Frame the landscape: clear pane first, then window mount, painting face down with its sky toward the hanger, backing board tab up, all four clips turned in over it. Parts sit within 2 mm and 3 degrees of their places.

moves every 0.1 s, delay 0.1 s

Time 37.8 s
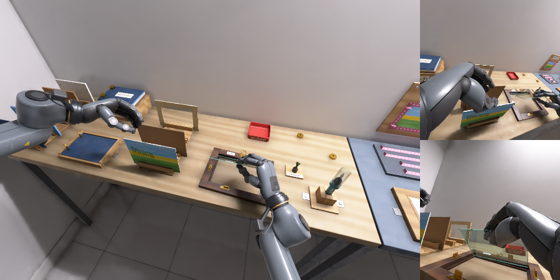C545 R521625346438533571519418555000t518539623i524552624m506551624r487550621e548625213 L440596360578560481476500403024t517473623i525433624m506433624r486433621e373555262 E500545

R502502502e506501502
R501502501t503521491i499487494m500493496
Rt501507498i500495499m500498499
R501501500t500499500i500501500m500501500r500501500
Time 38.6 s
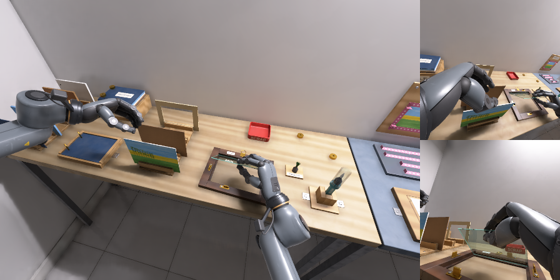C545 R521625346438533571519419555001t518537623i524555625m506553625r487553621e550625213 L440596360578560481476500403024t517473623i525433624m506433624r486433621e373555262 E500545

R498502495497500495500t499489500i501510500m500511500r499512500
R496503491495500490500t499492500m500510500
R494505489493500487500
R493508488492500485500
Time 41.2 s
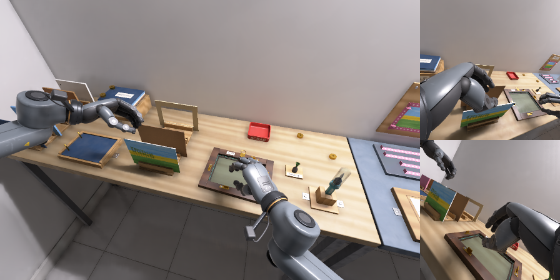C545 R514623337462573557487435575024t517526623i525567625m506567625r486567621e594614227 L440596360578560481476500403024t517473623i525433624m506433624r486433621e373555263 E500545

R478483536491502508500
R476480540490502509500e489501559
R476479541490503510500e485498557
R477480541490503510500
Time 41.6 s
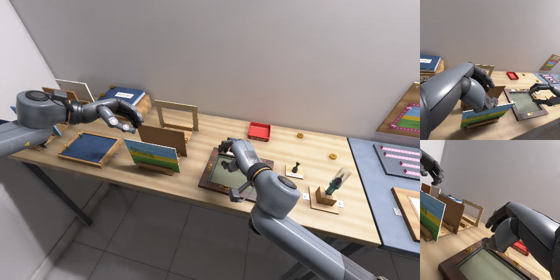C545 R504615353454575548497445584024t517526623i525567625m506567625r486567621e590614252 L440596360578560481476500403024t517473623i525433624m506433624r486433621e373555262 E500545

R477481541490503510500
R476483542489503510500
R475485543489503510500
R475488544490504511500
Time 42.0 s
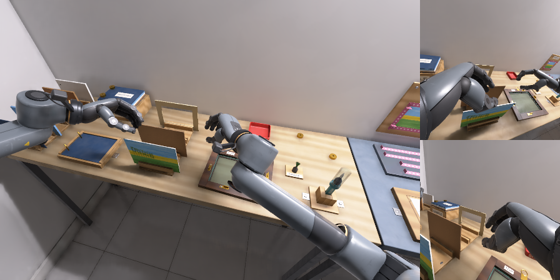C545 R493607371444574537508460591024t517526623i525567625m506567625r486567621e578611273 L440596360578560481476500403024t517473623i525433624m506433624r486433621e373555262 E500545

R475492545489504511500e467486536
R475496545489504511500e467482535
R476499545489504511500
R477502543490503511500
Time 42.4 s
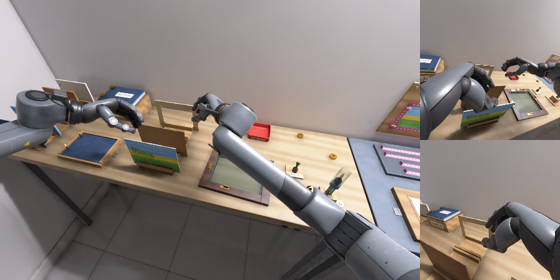C545 R481604390434570528518479596024t517526623i525567625m506567625r486567621e563603288 L440596360578560481476500403024t517473623i525433624m506433624r486433621e373555262 E500545

R477503540491503510500
R481503534492503509500e474473523
R485502527493503507500e485470520
R492503520495503504500e489477514
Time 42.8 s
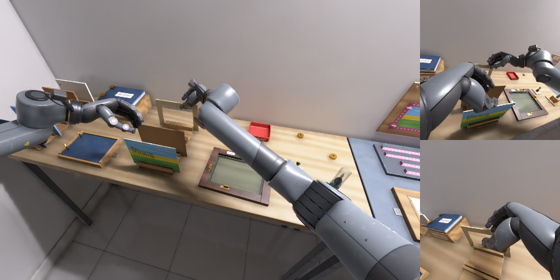C545 R471604406425563521523495597024t517526623i525567625m506567625r486562619e551591299 L440596360578560481476500403024t517473623i525433624m506433624r486433621e373555262 E500545

R496504515497502503500r499508503e491485508
R499504510r499510503
R500503507r499514505
Rr499517506
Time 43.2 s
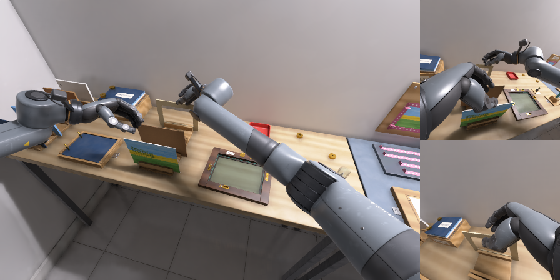C544 R469604410423561519525501597024t517526623i525567625m506567625r487553616e548587302 L440596360578560481476500403024t517473623i525433624m506433624r486433621e373555263 E500545

Rr498519507
Rr498522507
Rr498524507
Rr498526507
Rr498528507
Rr497530507
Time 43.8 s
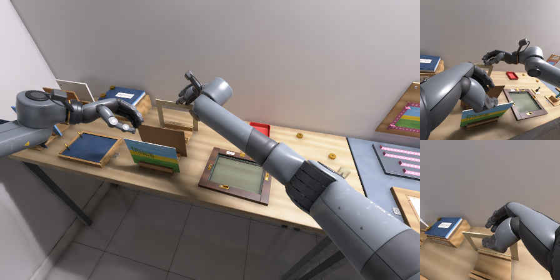C544 R469604410424562520526501597024t517527623i525567625m506567625r487554616e548587302 L440596360578560481476500403024t517473623i525433624m506433624r486433621e373555263 E500545

Rr497532507
Rr497534507
R500505507r497536506
R498510511r497537506
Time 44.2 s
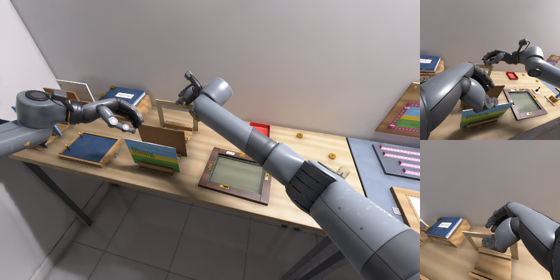C544 R469604410424562520526502597024t517527623i525567625m506567625r487556617e548587302 L440596360578560481476500403024t517473623i525433624m506433624r486433621e373555264 E500545

R495516515t500503500i500496500m500497500r498520507
R493522515t500505500i499494500m500495500r499507505
R491527514t500505500m500495500r500505505
R489530510t500505500i499494500m500495500r500506506 L497505507
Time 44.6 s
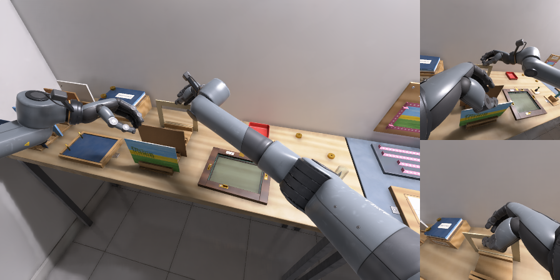C544 R467605414424561521526500597017t517530623i525563625m506564625r487548614e542585304 L440595361578560481476501403024t517473623i525433624m506433624r486433621e372555265 E500545

R491532506t500504500i499494500m500495500r499509508
R493531503t500504500i499494500m500495500r499510509
Rt500504500i499493499m500494499r499512511
Rt500505500i499494499m500494499
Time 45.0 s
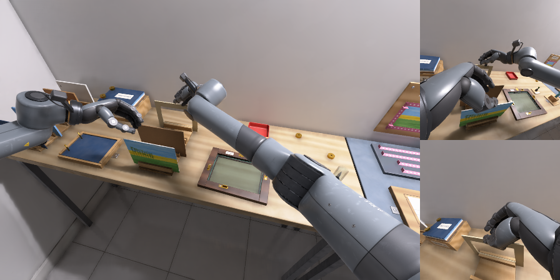C544 R465606415425562521525498597006t517535623i524556625m506558625r488536608e540583304 L439596361578560481476500403024t517473623i525433624m506433624r486433621e372555265 E500545

Rt500505500m500495500
R496527503t500505500i500498500m500496500
R496515503t500503500m500501500
R497499503t501507498i500496499m500499499r499515511
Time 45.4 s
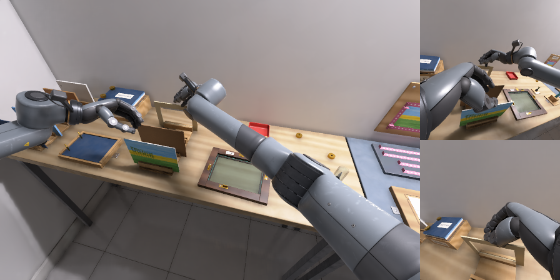C544 R465606414425563520525499597000t517539624i524552625m506552624r488533608e540583304 L440596361578560481476500403024t517473623i525433624m506433624r486433621e372555264 E500545

R499490503t500503498i500499499m500502500r499516509
R504486502t500494500i501507500m500508501r499515505 L500501503
R509485498t500487500i501513501m500512500r498521504
R513491495t500487500i501513500m500512500 L503498498
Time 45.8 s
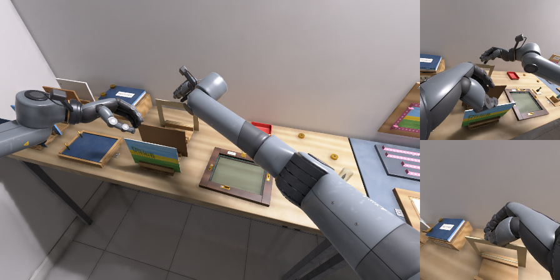C545 R466601413424562519525500597001t517538623i524555624m506556624r487553620e545583302 L440596360578560480476500403024t517473623i525433624m506433624r486433621e373554262 E500545

R510497497t500491500i501510500m500508500r499511501 L502500499
hold
Ri500502500
R498500500
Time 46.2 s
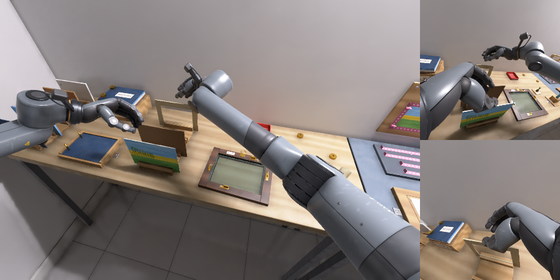C545 R469600412423561520525500597023t517527623i525567625m506566624r486567621e547584302 L440596360578560481476500403024t517473623i525433624m506433624r486433621e373555262 E500545

L499500499
R500499499 L500499499
hold
hold
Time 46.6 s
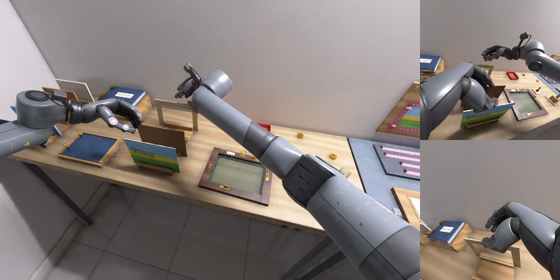C545 R468599412423561520525500597024t517527623i525567625m506567624r486567621e546584302 L440596360578560481476500403024t517473623i525433624m506433624r486433621e373555262 E500545

hold
R500500500
R500500500
R499506500e500499501
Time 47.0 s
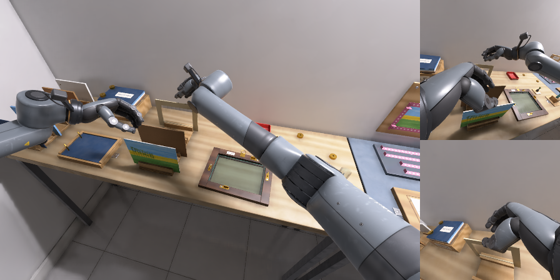C545 R468600412423561520525500597024t517527623i525567625m506567624r486567621e546584302 L440596360578560481476500403024t517473623i525433624m506433624r486433621e373555262 E500545

R496513501
R495517502
R494518502t500501500i500498500m500499500r500498500
R495518501t500505500i499495500m500495500r500494500
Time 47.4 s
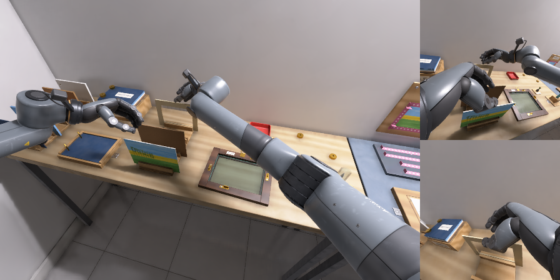C545 R466606413423561520525500597023t517527623i525567625m506567624r486567621e543584302 L440596360578560481476500403024t517473623i525433624m506433624r486433621e373555262 E500545

R495517501
R496515501i499494500m500495500r501494500
R497511501t500503500i499494500m500495500r501494500
R498506500t500503500i499494500m500495500r501494500
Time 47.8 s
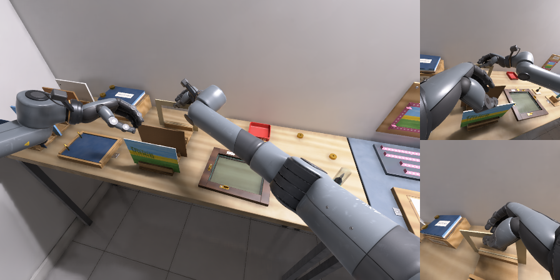C545 R464613414423561520525500597012t517532623i525560625m506561625r486559621e539585301 L440596360578560481476500403024t517473623i525433624m506433624r486433621e373555262 E500545

Rt500503500i499494500m500495500r501494500
Rt500504500i499494500m500495500r501494500
Rt500504500i499495499m500495500
Rt500504500m500495500
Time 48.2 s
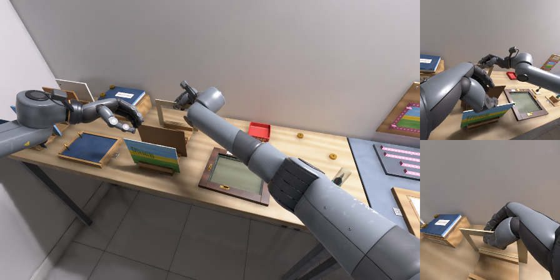C545 R464613414423561520525500597002t517535623i524554625m506554625r487552622e539585301 L440596360578560481476500403024t517473623i525433624m506433624r486433621e373555262 E500545

Rt500502500i500497499m500499500r500498499
Rt502513495i499491497m500497498r500496499
R500490500t503524490i499485494m500495496
R501478500t504529486i499482491m500492495r500497500
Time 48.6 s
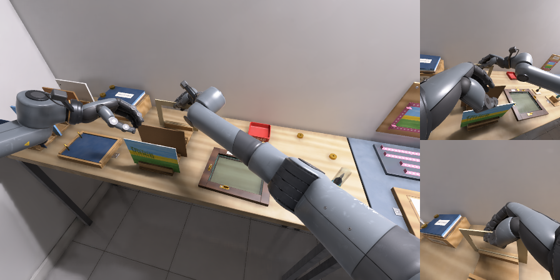C545 R464612414423561520525500597000t517538623i524552625m506553624r487549621e539584301 L440596360578560481476500403024t517473623i525433624m506433624r486433621e373555262 E500545

R510474497502500500500t504527487
R522479493504500499500t504527487i498481491m500492496
R537486490506501499500e543517493
R548491487507501498500m500490496
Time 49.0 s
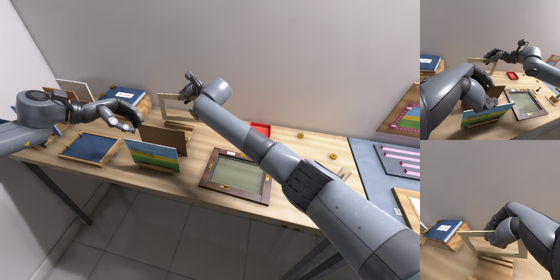C545 R474603411424561524526494596000t516539622i524552625m506554624r487547621e552588300 L440596360578560481476500403024t517473623i525433624m506433624r486433621e373555262 E500545

R553496485508500498500
R553496483509500498500
R550498478510501497500
R546500473511501497500
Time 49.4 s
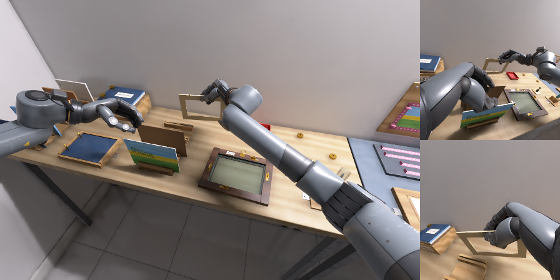C545 R496601404428560534527480594000t516539622i524552625m506553625r487547621e572598290 L440596360578560480476500403024t517473623i525433624m506433624r486433621e373555262 E500545

R539504464512501496500
R531508456514501496500e527528451
R522511451515501496500
R515513447515501496500
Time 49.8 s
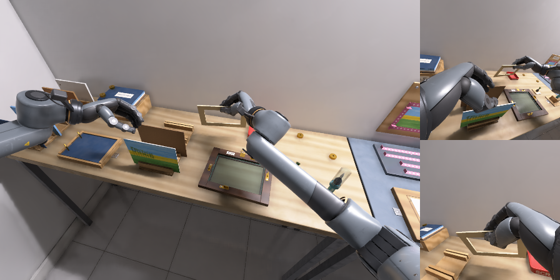C545 R511604386432557547527460587000t516539622i524552625m506553625r487547621e584610269 L440596360578560480476500403024t517473623i525433624m506433624r486433621e373555262 E500545

R512513446515501496500
R511514446514502496500
R511514448514502496500
R511514450514501496500t505526488m500490494
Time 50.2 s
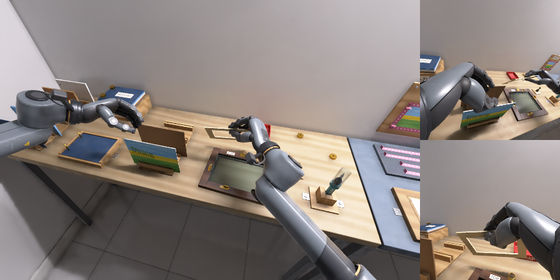C545 R516609363438549561526440576000t516539622i524552625m506553625r487547621e577623238 L440596360578560480476500403024t517473623i525433624m506433624r486433621e373555262 E500545

R509513456513501496500
R508511463511501497500
R505509473507500498500
R503506483505500499500
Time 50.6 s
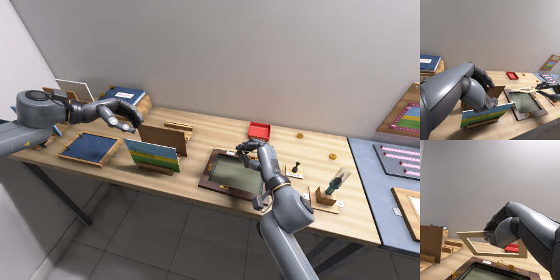C545 R520613347441542569524428565000t516539622i524552625m506553624r487547621e562625214 L440596360578560481476500403024t517473623i525433624m506433624r486433621e373555263 E500545

R502504492
hold
hold
hold
hold
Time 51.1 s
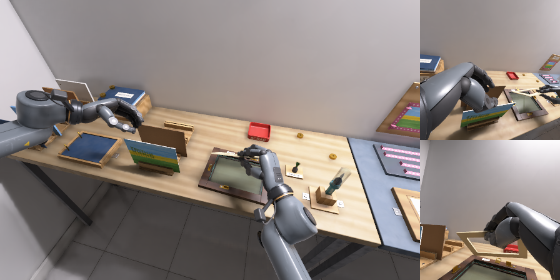C545 R521614345441541570524426563000t516539622i524552625m506553624r487547621e559624211 L440596360578560481476500403024t517473623i525433624m506433624r486433621e373555262 E500545

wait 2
R497508500501504501500 L502513498500500501500
R494516500503506501500 L503525497
R494517500502504500500 L504529496
R497515500501502500500e485498498 L505528496t500498500i500502500m500503500r500503500
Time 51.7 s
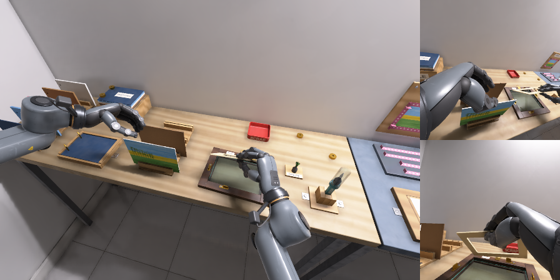C545 R519619345444539574528425560000t516539622i524552625m506553624r487547621e545624209 L441603359577561480476500403024t517473623i525433624m506433624r486433621e373558263 E500545

R500510501 L510525497t500495500i500504500m500505500r500505500
R500505501 L512521497501500501500r500505500
R498501502 L510517497t500496500i500504500m500505500r500505500
R496500502 L506512498t500496500i500504500m500505500r500505500
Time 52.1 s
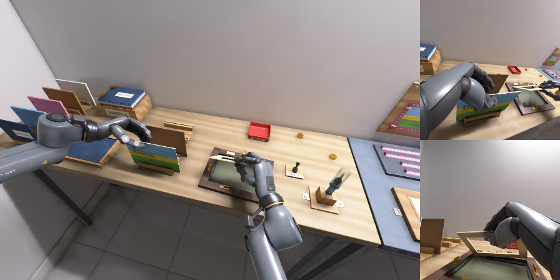C545 R518622346445538574529425560000t516539622i524552625m506553624r487547621e543624209 L445614358577561481476500403015t517469623i525436624m506438624r486437621e374563263 E500545

R498501501500500502500e502501501 L503506499i500504500m500505500r500505500
R503504499501500505500t506526488 Lt500496500i500504500m500505500r500505500
R506506499502499506500 L501500500t500496500i500504500m500505500r500506500
R506506500502500506500 Lt500496500i500504500m500505500r500506500
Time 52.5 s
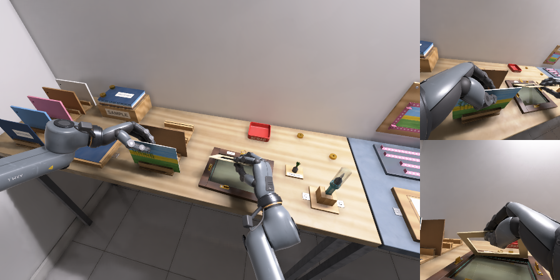C545 R519623346443535575532426559000t517539622i524552625m506553624r487547621e543624209 L446616357577561481476500403006t517465623i525441624m506443625r487443621e374564264 E500545

R504504502e502501502 Lt500496500i500504500m500505500
R502502503500500501500t504520492i499486494m500492496 Lt500501500i500505500r500501499
R501500502t501507498i500495498m500497499 Li500505500m500500499
R501500501t500499500i500501500m500501500r500501500 L500498500t501493498i500502499m500503498r500502499
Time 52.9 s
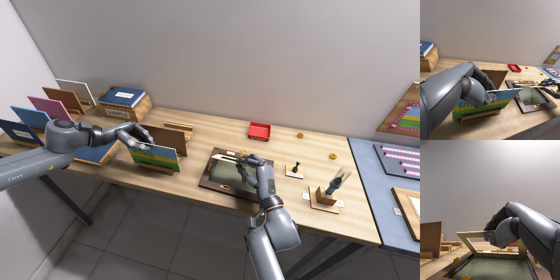C545 R520624346442531575535426558000t517539623i524552625m506553624r487547621e545624210 L446616358577561481476500403001t517464624i524446625m506447625r487446621e374564264 E500545

Rt500499500i500501500r500502500 L500489500t502481493i499507496m500506497r500503499
Rt500498500i500502500m500502500r500503500 L499478499500500499500t504471488i499512493m500509496r500504498
Rt500498500i500502500m500502500r500503500 L498472494499500496500t504471486i499514493m500510495r500506498
R500500499500500499500t500494500i501509501m500507500r499507500 L497472488498500493500t504472487m500511495
